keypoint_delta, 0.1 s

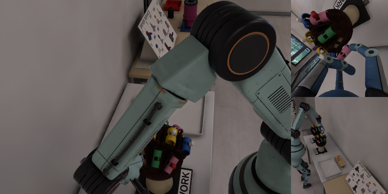R -63 624 450, 21 71 67, -96 28 1, 51, tips 0 29 102, 31 19 147, -32 18 147. Base. Camera 867, -4 65 75, 100 5 0

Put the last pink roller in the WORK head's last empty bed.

R503501502486504500515496500t500500500i495500499m505500499 B500500500
